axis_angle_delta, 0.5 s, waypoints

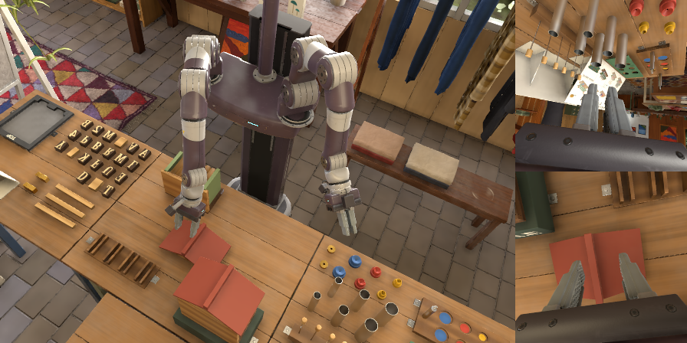R 544 40 143, 34 1 -94, 2 -100 -1, 50. L 349 520 283, 49 58 -64, -76 65 1, 14. Base. Camera 1040 510 1352, -55 -25 -80, -49 87 6

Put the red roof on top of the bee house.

right position: -0.2 0.3 0.0; rotation: -0.97 -0.24 -0.10 0.3
left position: 0.0 0.4 -0.2; rotation: -0.94 -0.30 -0.15 0.3
